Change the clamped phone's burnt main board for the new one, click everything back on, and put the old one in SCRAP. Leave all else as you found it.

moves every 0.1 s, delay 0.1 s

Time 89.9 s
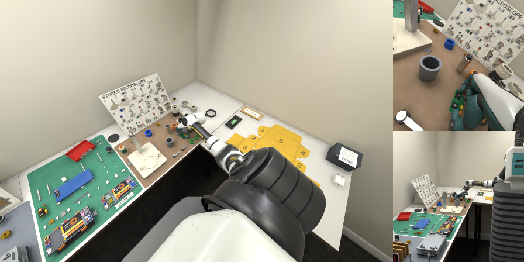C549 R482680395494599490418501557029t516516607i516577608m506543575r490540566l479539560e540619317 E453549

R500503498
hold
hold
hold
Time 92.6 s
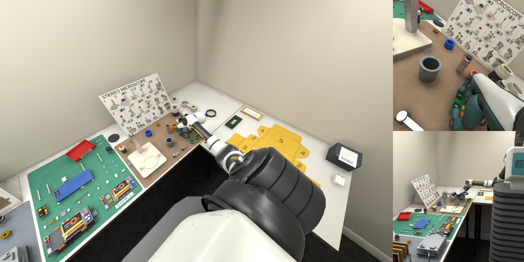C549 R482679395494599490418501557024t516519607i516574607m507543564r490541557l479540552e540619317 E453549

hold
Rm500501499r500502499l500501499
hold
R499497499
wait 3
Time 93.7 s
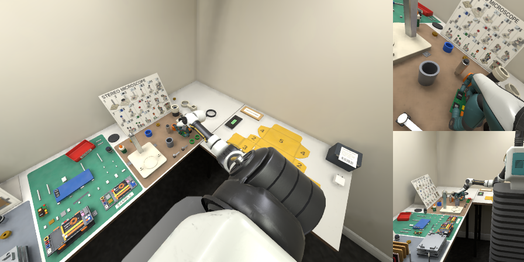C549 R481674395494599490418501557025t516519607i516574607m506545562r490543556l478542551e542619317 E453549

R511471468500509500500
R515480456499512500500
R517487450499513500500
R515489452500513500500
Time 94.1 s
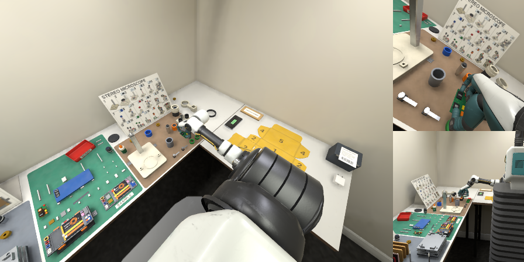C549 R486664382493599491426501568025t516519607i516574607m506545562r490543556l478542551e557620310 E453549

R512491461500511500500
R508493472499508500500
R504496485499504500500
R501499494
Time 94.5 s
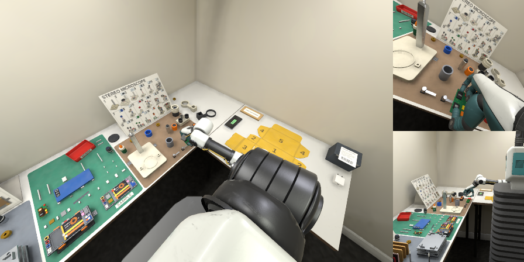C549 R491661368491599492436501577025t516519607i516574607m506545562r490543556l478542551e570619301 E453549

hold
hold
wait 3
R499499500
R498500500
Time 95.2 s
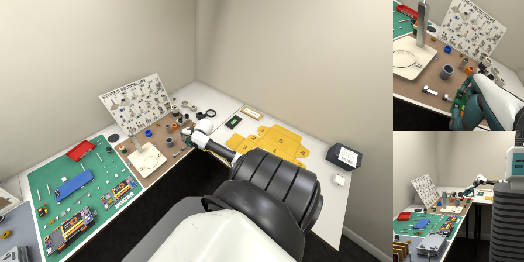C549 R491661368491599491437501577025t516519607i516574607m506545562r490543556l478542551e571619300 E453549

hold
hold
hold
B500502502
B501509509
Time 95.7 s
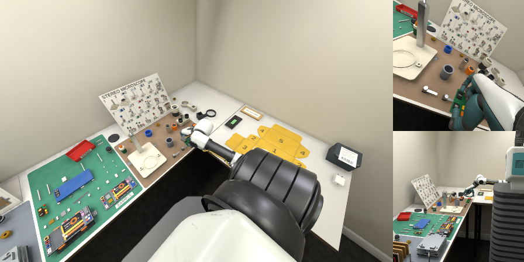C549 R491661368491599491437501577025t516519607i516574607m506545562r490543556l478542551e571619299 E453549

R499498499 B503519519
B504530528
B505540537
B506549546
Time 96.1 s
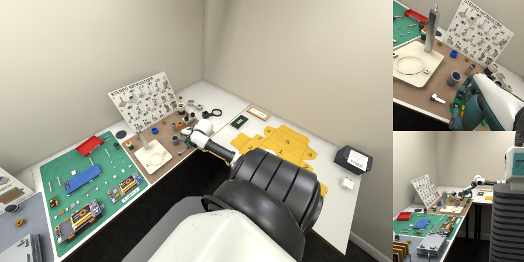C549 R490661367491599491437501577025t516519607i516574607m506545562r490543556l478542551e569619298 E453549

B507556553
B507561558
B507564561
B507567563
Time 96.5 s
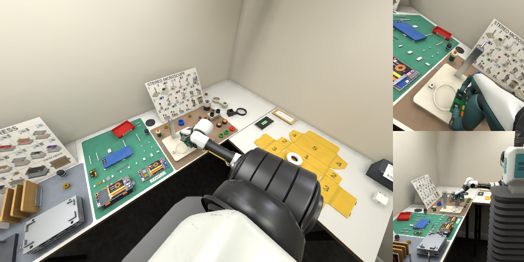C549 R491661367491599491437501577025t516519607i516574607m506545562r490543556l478542551e570620299 E453549

B507567564
B506565562
B506563559
B506558554
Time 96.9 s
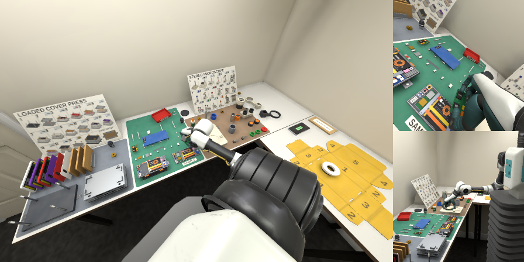C549 R491661367491599491437501577025t516519607i516574607m506545562r490543556l478542551e571619299 E453549

B506551550
B505544543
B505535533
B504525523
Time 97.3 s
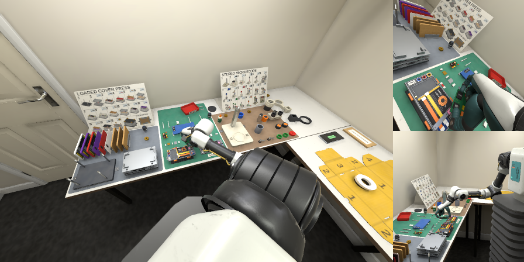C549 R492661368492599491437501577025t516519607i516574607m506545562r490543556l478542551e572619300 E453549

B502514514
hold
hold
R500500499500503500500 B500500500
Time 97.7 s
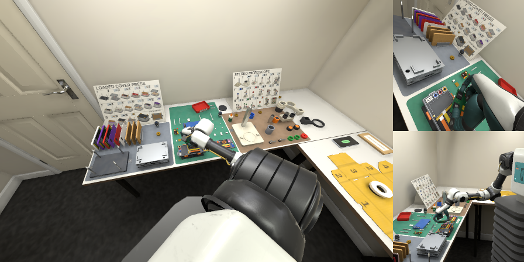C549 R492661368492599492437501577025t516519607i516574607m506545562r490543556l478542551e572619301 E453549

R496502496500507500500
R491503492500512500500
R491506491500515500500
R492508492500518500500
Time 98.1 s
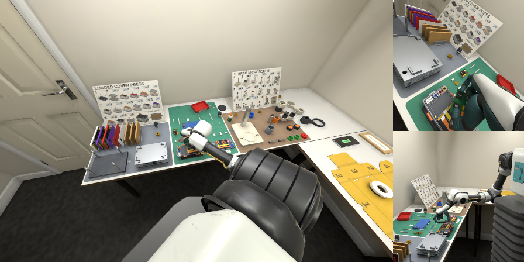C549 R490662366490599492444501583025t516519607i516574607m506545562r490543556l478542551e567623295 E453549

R493509492500519500500
R493509492500518500500
R493509492500516500500
R494511494501512499500
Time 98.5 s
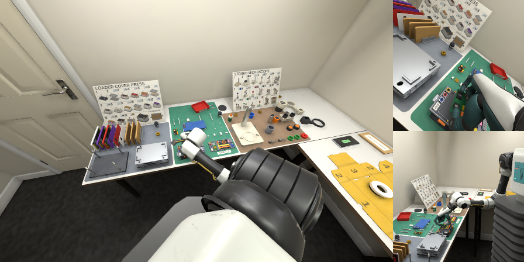C549 R487666364488599494466501594025t516519607i516574607m506545562r490543556l478542551e556630285 E453549

R496513496501508499500
R498512498
R499508500
R499503500
